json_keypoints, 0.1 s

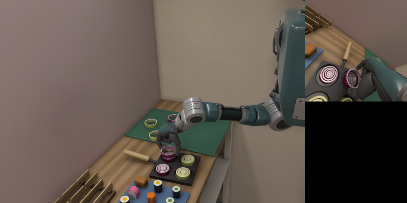R 454 -134 52, 2 -1 -100, 97 -26 2, 39, tips 15 11 124, 15 85 126, 7 43 73, -9 41 65, -21 39 59. Base. Camera 149 622 660, 38 -82 -43, -92 -38 -9
{"arm": {"points": [451.5, -132.9, 171.9, 425.2, -126.7, 51.3, 481.9, -141.7, 52.5], "thumb": [15.0, 10.6, 124.3], "index": [15.4, 85.1, 125.5], "middle": [6.5, 43.4, 72.5], "ring": [-9.4, 40.6, 64.9], "little": [-21.4, 38.9, 58.6]}, "base": [0.0, 0.0, 0.000]}

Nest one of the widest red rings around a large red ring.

{"arm": {"points": [451.4, -133.2, 160.4, 425.9, -127.2, 39.8, 481.4, -141.9, 41.0], "thumb": [15.2, 12.1, 124.3], "index": [15.4, 84.0, 125.6], "middle": [6.5, 43.4, 72.4], "ring": [-9.7, 39.9, 65.1], "little": [-21.3, 38.9, 58.5]}, "base": [0.0, -0.1, 0.000]}
